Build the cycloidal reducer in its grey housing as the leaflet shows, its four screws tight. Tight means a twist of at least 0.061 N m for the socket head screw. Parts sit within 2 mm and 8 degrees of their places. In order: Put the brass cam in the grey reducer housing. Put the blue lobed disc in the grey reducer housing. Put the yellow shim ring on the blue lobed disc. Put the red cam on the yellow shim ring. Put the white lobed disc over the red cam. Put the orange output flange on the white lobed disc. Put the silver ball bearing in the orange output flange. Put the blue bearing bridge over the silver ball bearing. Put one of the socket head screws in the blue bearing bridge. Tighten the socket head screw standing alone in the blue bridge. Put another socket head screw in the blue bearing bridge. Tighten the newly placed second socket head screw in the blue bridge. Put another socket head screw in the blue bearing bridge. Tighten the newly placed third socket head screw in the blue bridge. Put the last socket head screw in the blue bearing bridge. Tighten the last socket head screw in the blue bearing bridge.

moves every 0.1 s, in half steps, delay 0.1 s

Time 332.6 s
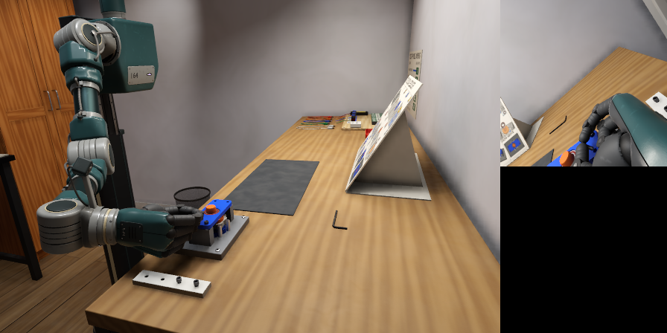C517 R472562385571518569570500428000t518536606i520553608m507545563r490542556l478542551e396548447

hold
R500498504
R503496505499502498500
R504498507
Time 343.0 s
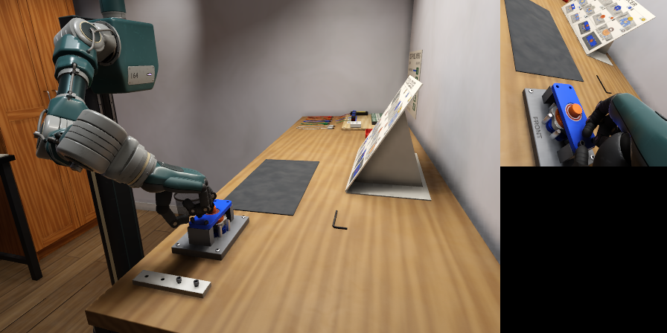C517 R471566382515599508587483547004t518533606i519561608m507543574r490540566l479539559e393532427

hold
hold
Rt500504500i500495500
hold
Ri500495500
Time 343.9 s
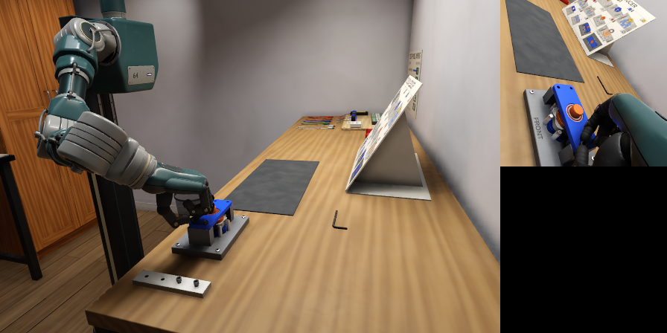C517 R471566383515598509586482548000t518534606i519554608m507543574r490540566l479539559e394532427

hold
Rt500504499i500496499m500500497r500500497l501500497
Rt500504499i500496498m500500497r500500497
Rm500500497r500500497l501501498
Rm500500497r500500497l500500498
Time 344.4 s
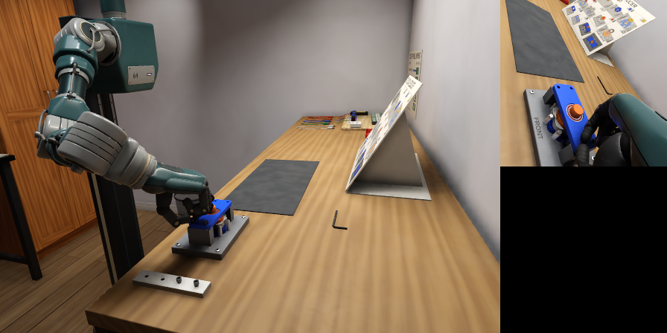C517 R471566383515598509586482548000t518535606i519554608m507544570r490540562l479539556e394532427

Rm500500497r500500497l500500498
Ri501495498m500500497l500500498
hold
Rm500501497r500501498l500501498
hold
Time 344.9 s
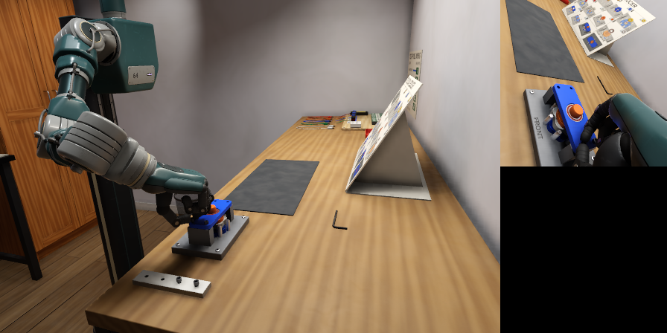C517 R471566383515598509586482548000t518536606i519554608m507544565r490540558l479540553e394532427

hold
Rr499502499l500501499
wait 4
Rt500502499i500499499m500500501r500500501l500500501
Rt500498500i500504500m500500502r500499502l500499502
Rt499498500i501505500m500500503r500499503
Rt497498500i504503500m500500503l501499502
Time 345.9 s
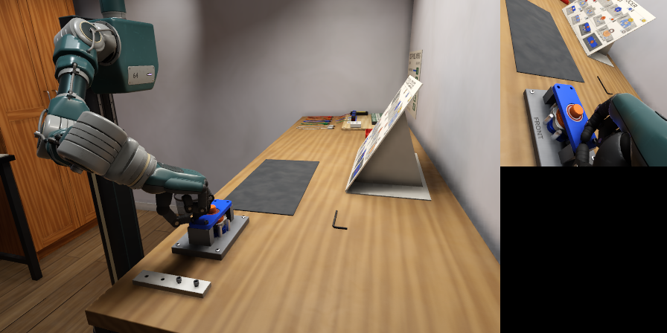C517 R470566383515598509586483548000t518535606i519555608m507545564r490542557l478541552e394532427

Rt493500500i506499500r500500502
Rt492501500i507497500m500500502
Rt495502500i504496500r500500501l500500501
Rt499503499i500495499r500500501
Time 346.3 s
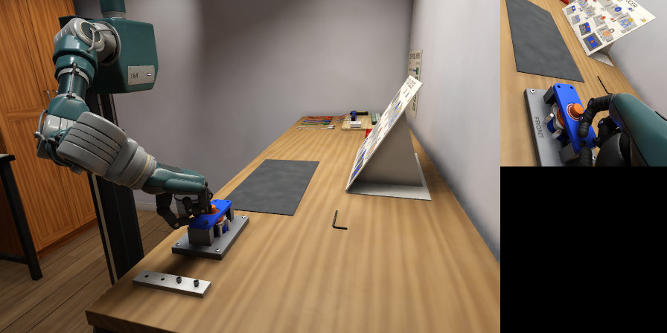C517 R470566383515598509586482548001t511534606i525557608m507544567r490541560l478540554e394532427

Rt504506499i497494498m500500501r500500501l500500501
Rt505507499i495493498r500500501
Rt505505499
Ri497496498m500500501r500500501
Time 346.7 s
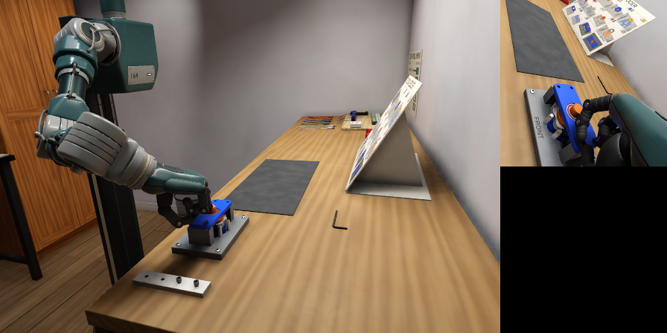C517 R470566383515598509586482548000t512538606i525552607m507544568r490541561l478540555e394532427

Rt504504498l501500501
Rt504504498i498496497
Rt505504498
Rt505504497
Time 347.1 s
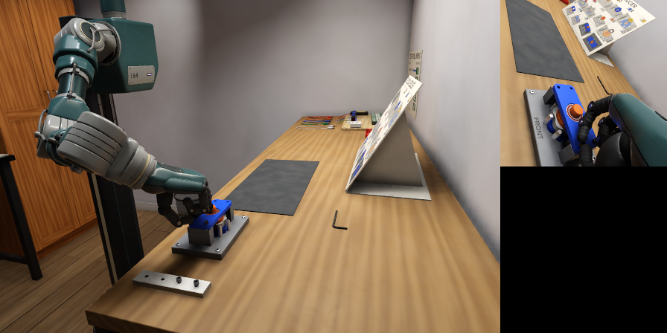C517 R471566383515598509586482548000t513538606i522553609m507544569r490541562l479540556e394532427

Rt505504497i498495496
hold
Rt504505497i499495497
Rt502498500i500501500
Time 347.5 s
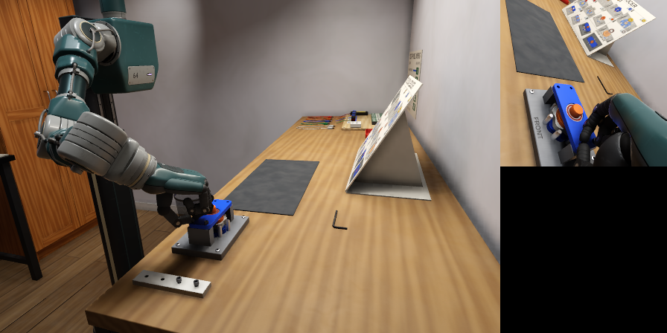C517 R471566383515598509586482548000t517537606i519554608m507544569r490541562l479540556e394532427

Rt501497500i499504500
Rt501497500i500505500
Rt498498500i502503500
Rt494500500i506500500
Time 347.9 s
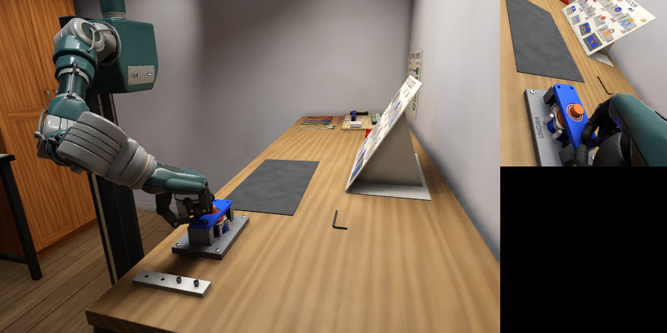C517 R470566383515598509586482548002t519534606i518557608m507544569r490541562l479540556e394532427

Rt491501500i507498500
Rt492502500i506497500
Rt497503500i502496499
Rt502505499i498494498
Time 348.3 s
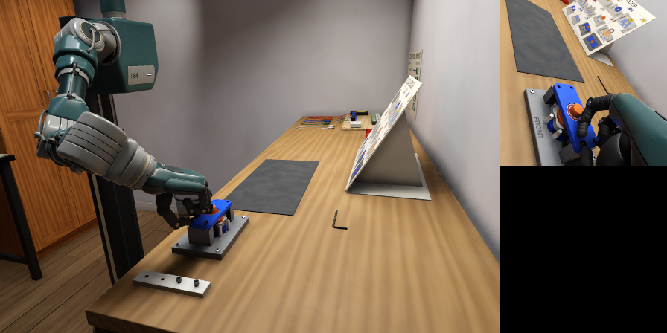C517 R470566383515598509586482548001t510535606i526556608m507544569r490541562l479540556e394532427

Rt505507498i495492497m500500501
Rt506505499
hold
Ri498496498
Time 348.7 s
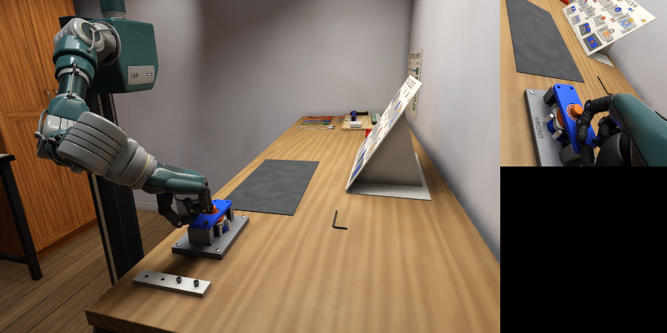C517 R470566383515598509586482548000t512538606i524552608m507544570r490541562l479540556e394532427

Rt504504497
Rt504504497i497496497
Rt505504497
Ri497496497
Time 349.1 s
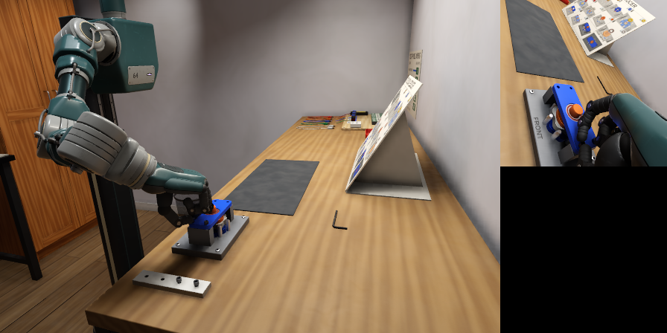C517 R471566383515598509586482548000t514537606i523553608m507544570r490541562l479540556e394532426

Rt504505497
Rt504505497
Rt502499500i500501500
Rt501498500i499503500
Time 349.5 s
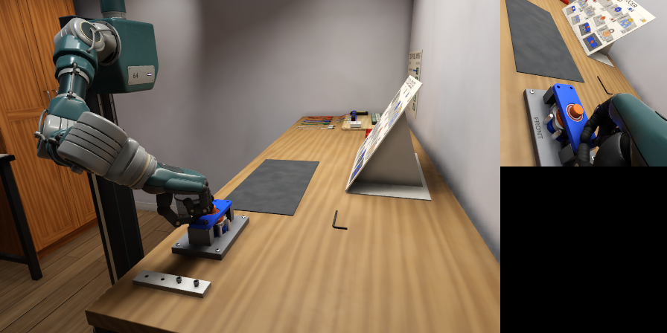C517 R471566383515598509586482548000t517537606i519554608m507544570r490541562l479540556e394532427

Rt501497500i499505500
Rt499497500i501504500
Rt496499500i504501500
Rt492501500i507498500
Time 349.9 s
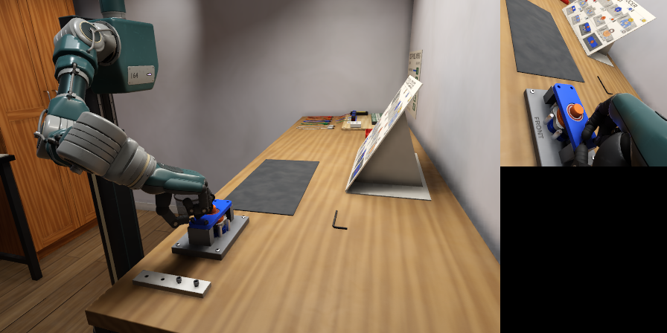C517 R470566383515598509586482548003t518534606i519558608m507544570r490541562l479540556e394532427

Rt491502500i507497500
Rt495502500i504496500
Rt500504499i500495498
Rt504506498i496493497
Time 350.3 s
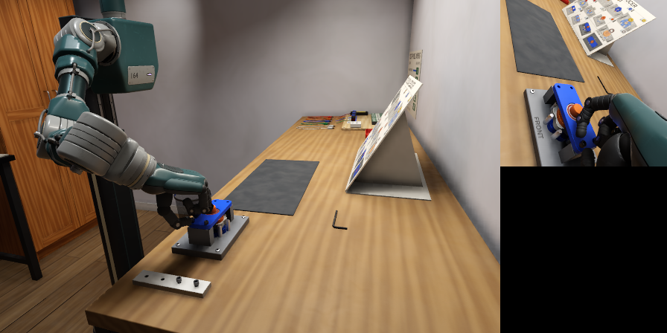C517 R470566383515598509586482548000t509535606i527556608m507544570r490541562l479540556e394532427

Rt505507498i495493497
R499498503t505505499
Ri497496498
Rt505504498
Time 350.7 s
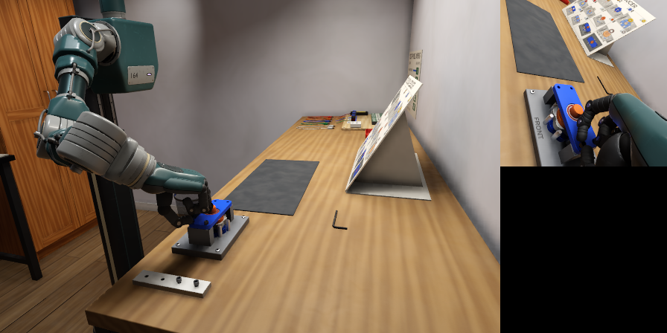C517 R470566383515598509586482548000t512538606i524552608m507544570r490541562l479540556e394532427

hold
Rt504504497i498496497
Rt505504497
Ri498495497
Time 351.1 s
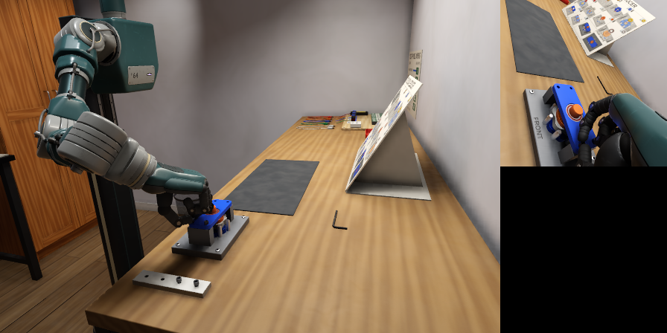C517 R471566383515598509586482548000t515537606i522553608m507544570r490541562l479540556e394532426

Rt504505497
Ri500495497
Rt501498500i500502500
Rt501497500i499505500
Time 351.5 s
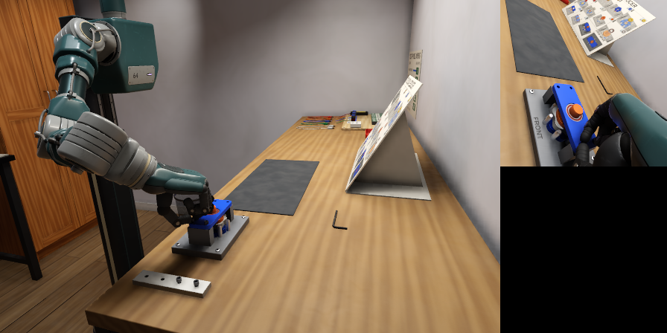C517 R471566383515598509586482548000t518537606i519554608m507544570r490541562l479540556e394532426

Ri500505500
Rt498498500i503503500
Rt493500500i506500500
Rt491501500i508497500
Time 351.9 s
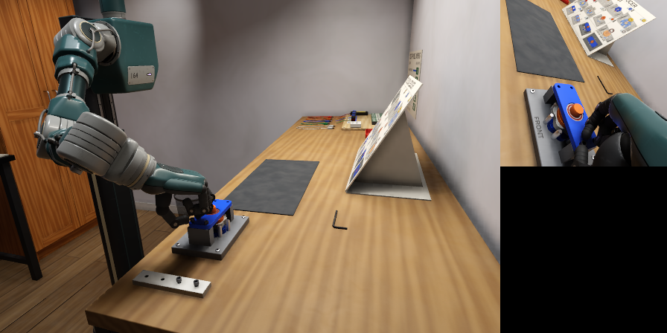C517 R470566383515598509586482548003t518534606i519559608m507544570r490541562l479540556e394532427

R499498503t493502500i505496500
Rt498503499i501495499
Rt503506499i497494498
Rt505507498i495493497
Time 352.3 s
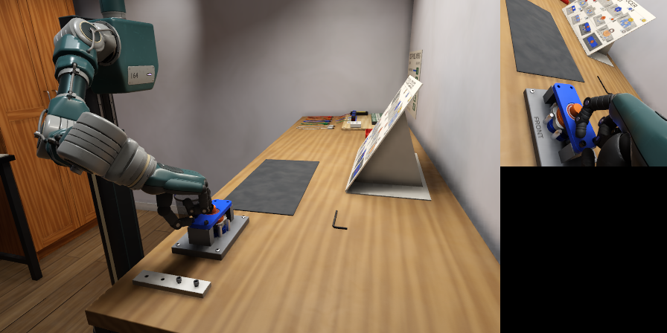C517 R470566383515598509586482548000t509536606i527554608m507544570r490541562l479540556e394532426

Rt505505499
hold
Rt504504498
Rt505504498i498495497
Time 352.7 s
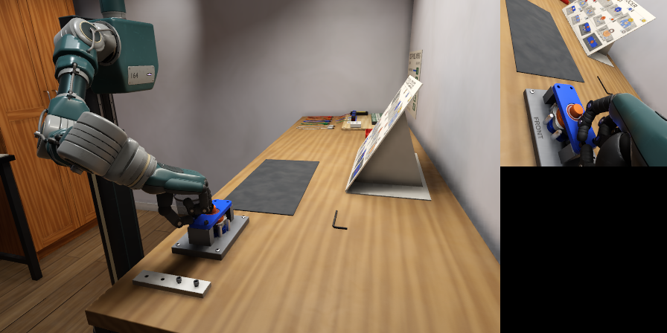C517 R471566383515598509586482548000t512538606i523553608m507544570r490541562l479540556e394532426

hold
Rt505504497i498495497
Rt505504497i498495497
Ri498495497
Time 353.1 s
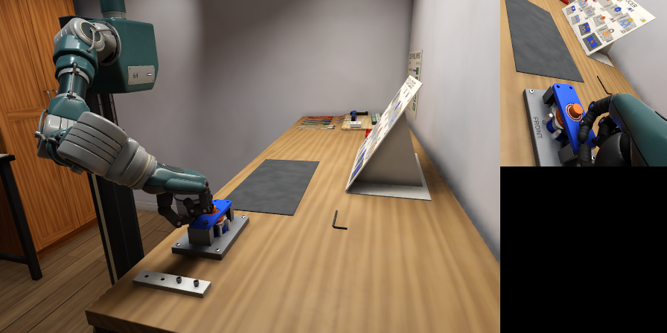C517 R471566382515598509586482548000t515537606i522553608m507544570r490541562l479540556e394532426

Rt504505497
Rt502499500i499501500
Rt501498500i499504500
Rt501497499i499505499
